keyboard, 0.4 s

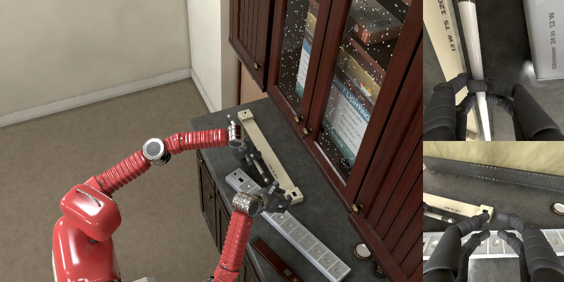R 236 1398 925, 64 60 49, 62 -2 -78, 12, tips 18 -14 146, 18 14 147, -18 14 147, -18 -14 147. L 128 1533 1217, 27 94 23, -90 33 -29, 0, tips 18 -27 111, 18 -32 146, -18 -25 151, -18 -7 135. Camera 1546, -2 75 66, 100 2 0

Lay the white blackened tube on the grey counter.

R> a24 r4 s20 L> a2 f7 thumb 0 -1 2
